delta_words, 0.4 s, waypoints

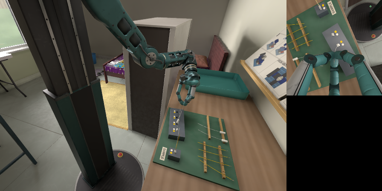R 216 402 543, -18 90 -40, -31 33 89, 0, tips 0 -7 152, 6 4 151, -6 3 151. Base. Camera 572, 1 55 83, 100 -2 0

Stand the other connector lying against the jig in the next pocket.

R left 1 down 1 near 1 tipaway 0 open 1t500505497i492494495m507495495 B500500500
